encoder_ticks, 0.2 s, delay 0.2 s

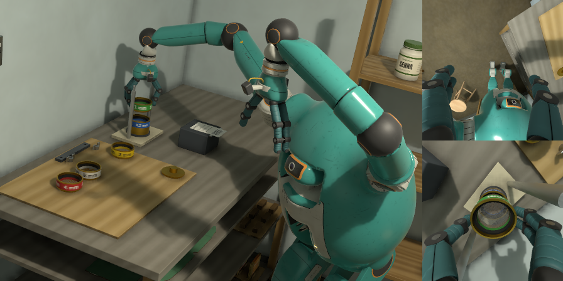R joints 74 125 -87 70 127 -73 -30, 251 -749 932, -1 -1 -100, 98 -21 -1, 69, tips 0 -43 146, 12 43 147, -12 43 147. L joints 140 60 -67 90 -57 115 -18, 423 120 1205, 0 0 -100, 0 -100 0, 126, tips 0 75 145, 12 -74 147, -12 -74 147. Torso joints 410. Base. Camera 1378 1222 1774, -55 -74 -39, -83 53 15
2887,3473,1053,2839,3495,1213,1705,69,0,-43,146,12,43,147,-12,43,147,3644,2731,1291,3071,1401,3358,1840,126,0,75,145,12,-74,147,-12,-74,147,410,0,0,2048

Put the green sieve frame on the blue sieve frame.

2883,3467,1029,2853,3504,1246,1705,55,0,-27,144,12,30,146,-12,30,146,3644,2731,1291,3071,1401,3358,1840,126,0,75,145,12,-74,147,-12,-74,147,410,0,0,2048
